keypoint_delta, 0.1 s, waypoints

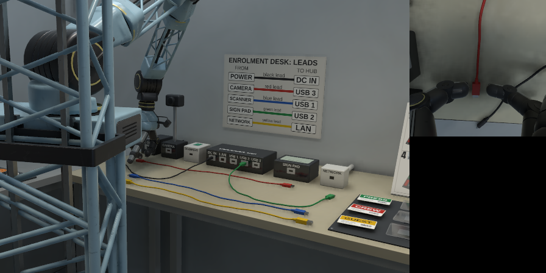R -221 396 1604, -7 100 -2, -45 -4 -89, 27, tips 0 -26 158, 30 125 157, 0 24 160, -30 124 157. Camera 419, 0 19 98, 100 -2 0

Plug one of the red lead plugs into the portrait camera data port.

R500519499498499497501500505t500500500i500501500m500501500r500500500
